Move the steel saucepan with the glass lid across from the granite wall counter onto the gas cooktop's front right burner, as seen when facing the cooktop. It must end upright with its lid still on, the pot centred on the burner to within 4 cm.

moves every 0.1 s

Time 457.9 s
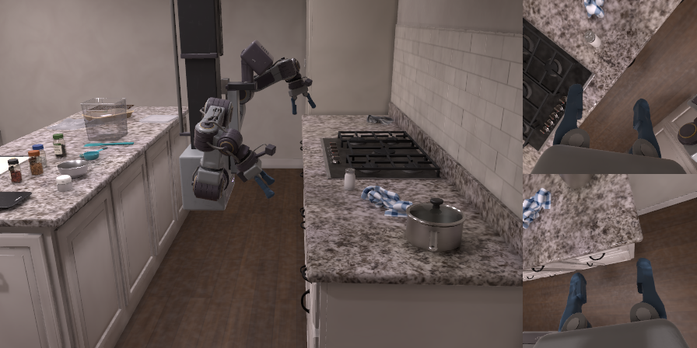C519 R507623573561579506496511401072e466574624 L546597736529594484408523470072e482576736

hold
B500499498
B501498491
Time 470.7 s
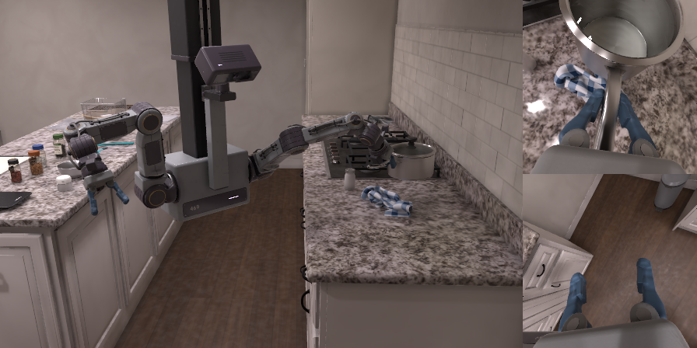C519 R403623544545579458423511437072e412574607 L618634667552573545565500424014e528602637

L500497499503499496500 B466529573
B469526567
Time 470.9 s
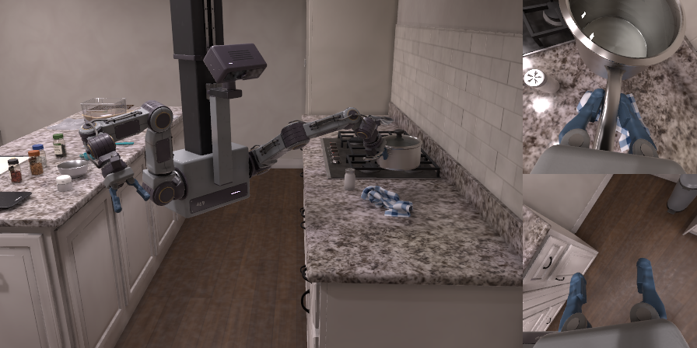C519 R413623548548579462429511431072e419574613 L617634687549572549571500430014e531603655

B473523558
B479518547
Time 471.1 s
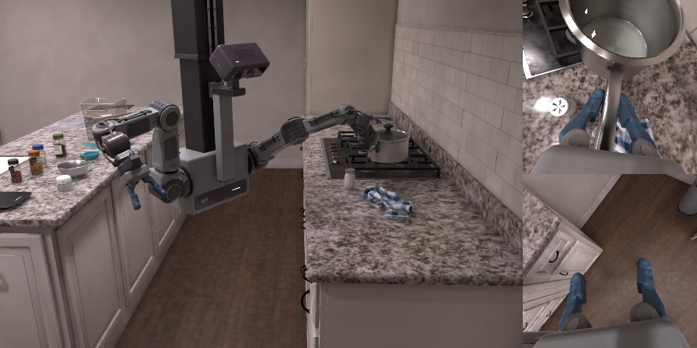C519 R424623553552579467435511425072e424574618 L615634710544572554578500437014e531603670

B485513533
B492507518
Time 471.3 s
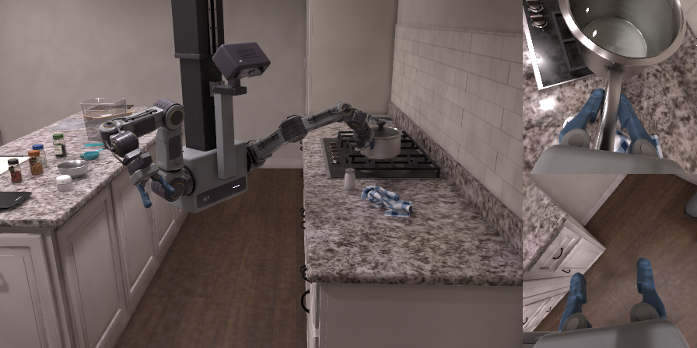C519 R431623557553579470440511421072e426574621 L612634726540572556581500442014e531603679

hold
hold
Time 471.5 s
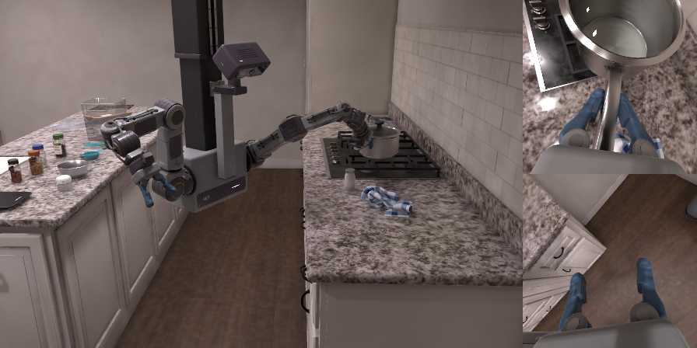C519 R431623557554579470440511421072e427574622 L612634726540572556581500442014e531603681

L501497499503500497500
L501497501
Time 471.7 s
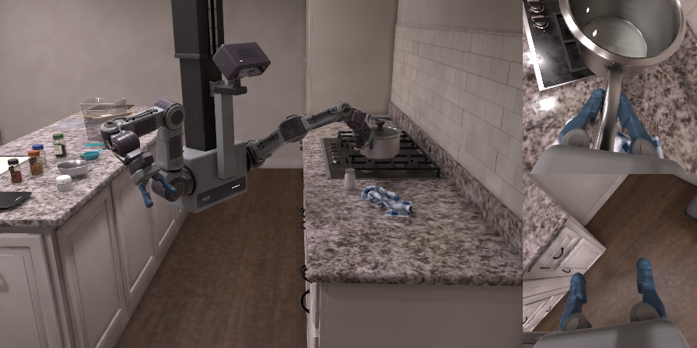C519 R431623556554579470440511421072e427574622 L612634725541572556581500442014e531603680

hold
L502497500504500498500
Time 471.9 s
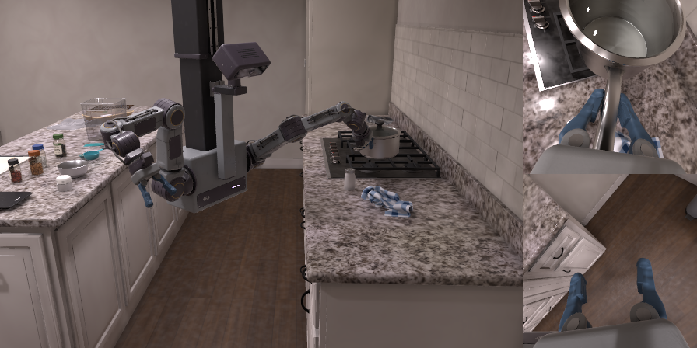C519 R431623557554579470440511421072e427574622 L612634726541572556581499442014e531603680

hold
hold
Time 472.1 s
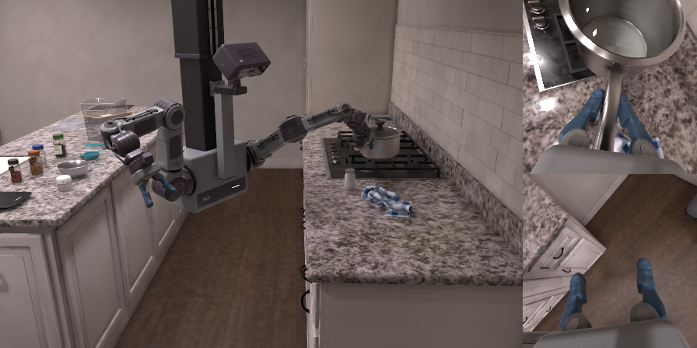C519 R431623557554579470440511421072e427574622 L612634726541572557581500442014e531603680

L501496500
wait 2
L499499511
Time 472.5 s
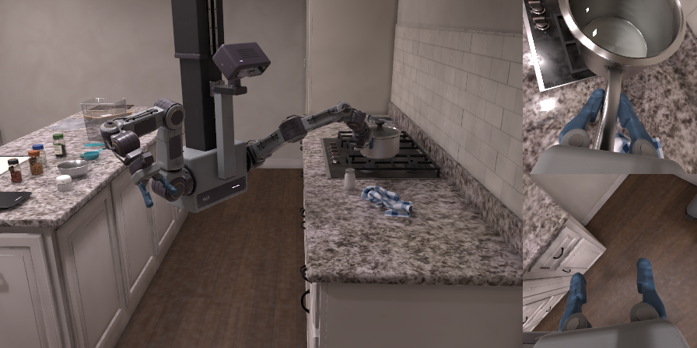C519 R431623557554579470440511421072e427574622 L612634726541572557581500442014e531603680

L498500524502500498500
L497504541502499499500
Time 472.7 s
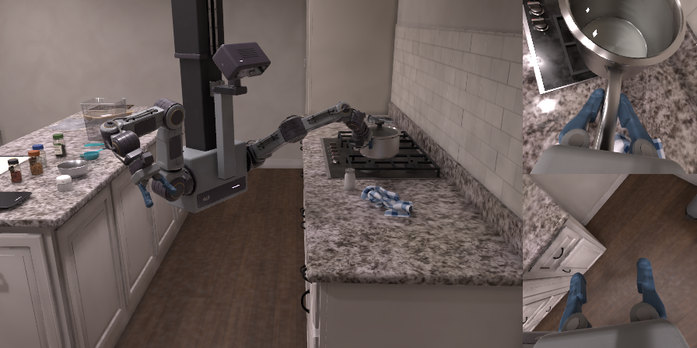C519 R431623557554579470440511421072e427574622 L612634727541572556581500441014e531603680

L496509549502498499500
L496517548502498499500
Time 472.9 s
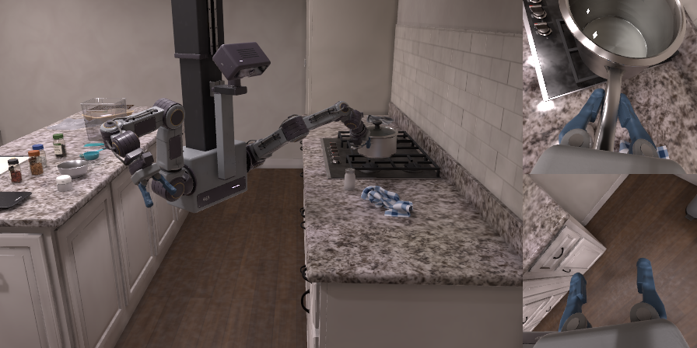C519 R431623557554579470440511421072e427574622 L611636737541573555581500441014e533603683

L495524541
L496527528
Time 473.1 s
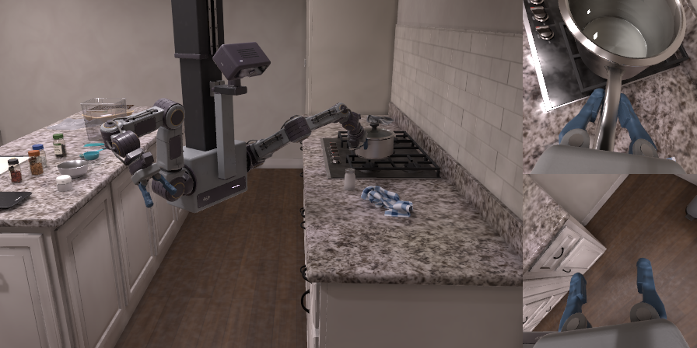C519 R431623557554579470440511421072e427574622 L610640744540573555581499441014e536604685

L498526518
L499522508
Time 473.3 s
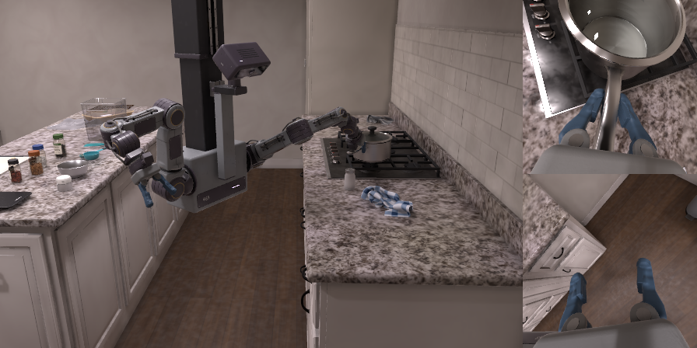C519 R431623557554579470440511421072e427574622 L609645748540573555581499442014e537607685

L500516504
L500508501
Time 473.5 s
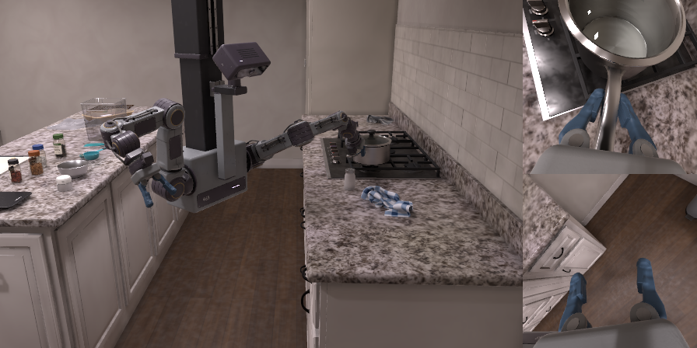C519 R431623557554579470440511421072e427574622 L609649749540573555581500442014e538609684

L501504501500499500528
hold
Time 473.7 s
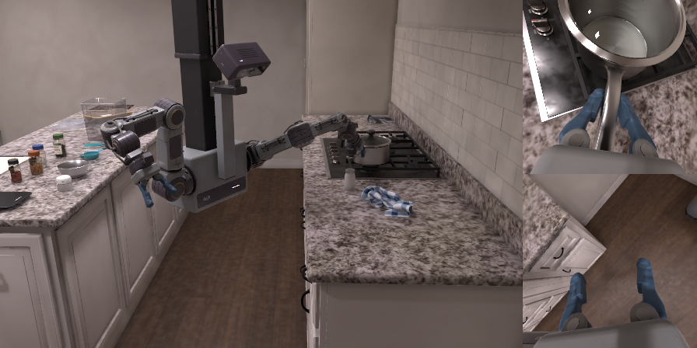C519 R431623557554579470440511421072e427574622 L609649749540573556582499442014e538609683

hold
hold
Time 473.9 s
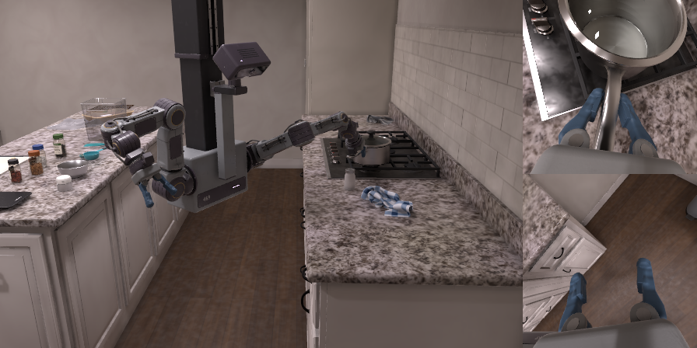C519 R431623557554579470440511421072e427574622 L609649749539574555582499443020e538609684

hold
hold
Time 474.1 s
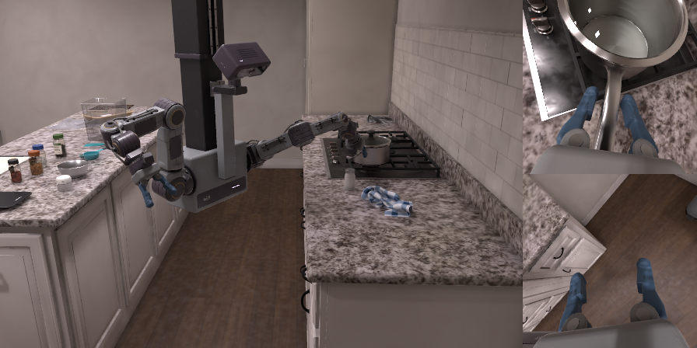C519 R431623557554579470440511421072e427574622 L609650749539574555582499443037e538609684

hold
hold
L500500500500500501508
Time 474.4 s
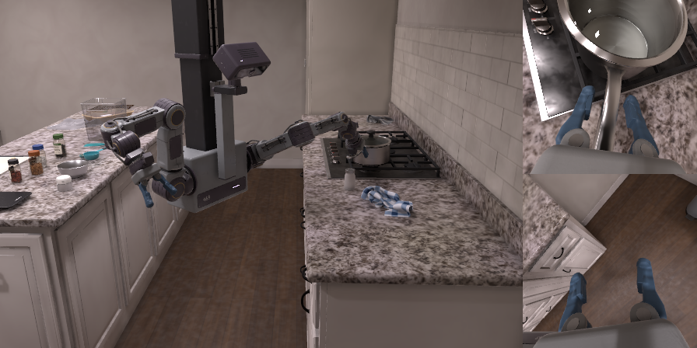C519 R431623557554579470440511421072e427574622 L609650749539573555582499443042e538609684

L499491499
L498480498501500500500
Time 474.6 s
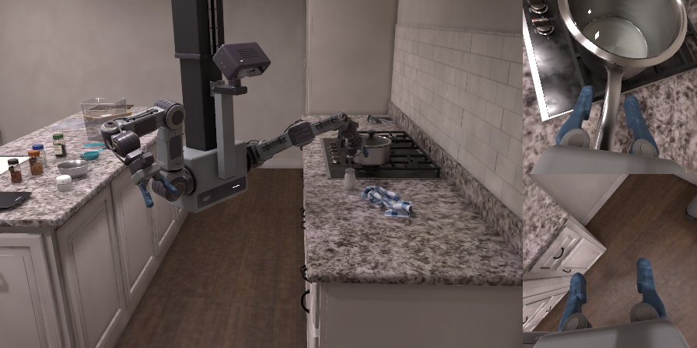C519 R431623557554579470440511421072e427574622 L609649749539574555582500443043e538608685

L494467492502500499500
L491458487502500498500
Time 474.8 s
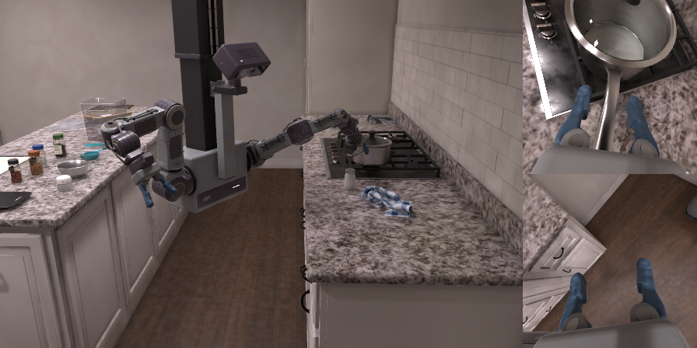C519 R431623557554579470440511421072e427574622 L608644748539573556582500442050e537606684

L487457482503500498500
L485461480503500497500
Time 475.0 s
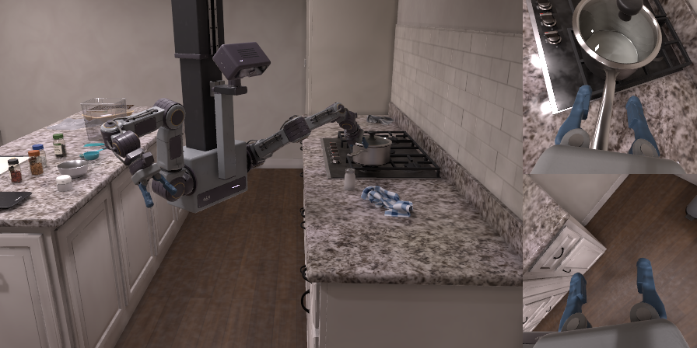C519 R431623557554579470440511421072e427574622 L606636745540572557582500442050e533603683

L485470480504500498500
L487477482503500498500
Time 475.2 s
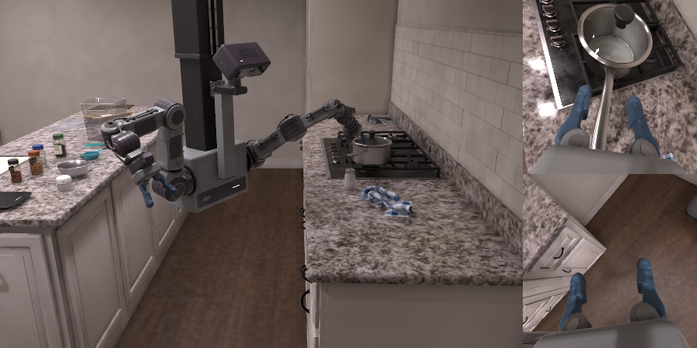C519 R431623557554579470440511421072e427574622 L604630742542570558582499442050e529602680

L491486488
hold
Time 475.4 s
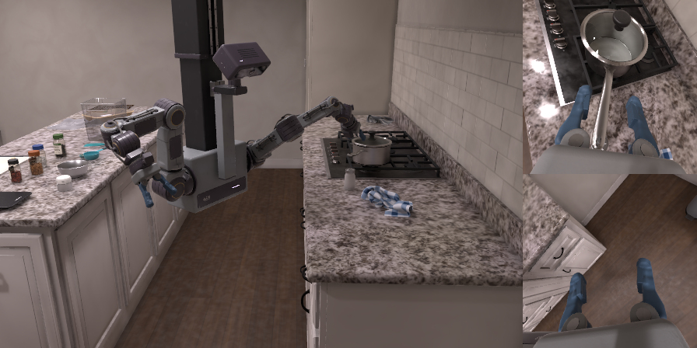C519 R431623557554579470440511421072e427574622 L602628740542569559581500442050e527601678

hold
hold
